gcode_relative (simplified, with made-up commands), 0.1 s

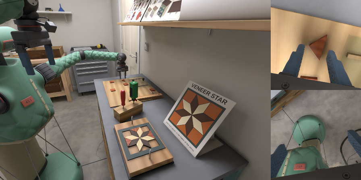R 429 -203 411, 0 0 -100, 0 -100 0, 110. L 626 608 48, 0 0 -100, 94 33 0, 41. Camera 783 -668 553, -2 89 -45, 100 2 0

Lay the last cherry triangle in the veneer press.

T2 G91 G1 X0.1 Y0.2 Z-5.7
